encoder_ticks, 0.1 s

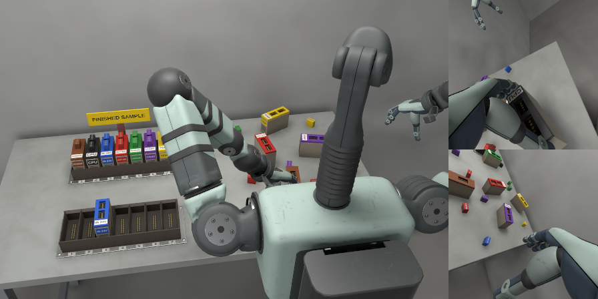R joints 152 80 48 106 68 -16 -89, 453 -379 1073, 0 0 -100, 87 49 0, 81, tips 13 -10 103, 18 89 104, 3 90 105, -11 90 102. L joints 135 16 33 135 -2 8 -48, 333 -1 965, -17 -10 -98, -48 87 -1, 81, tips 14 14 101, 18 -95 101, 3 -94 104, -10 -94 99. Torso joints 755. Base. Camera -503 284 1873, 76 -11 -64, -15 -99 0
3773,2963,2592,3256,2821,1867,1035,81,13,-10,103,18,89,104,3,90,105,-11,90,102,3583,2236,2421,3583,2030,2144,1505,81,14,14,101,18,-95,101,3,-94,104,-10,-94,99,755,0,0,2048

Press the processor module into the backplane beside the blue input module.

3773,2966,2592,3254,2823,1867,1031,81,13,-10,103,18,89,104,3,90,105,-11,90,102,3626,2352,2318,3549,2005,1915,1267,81,12,-12,105,17,-74,106,3,-80,105,-10,-91,100,755,0,0,2048
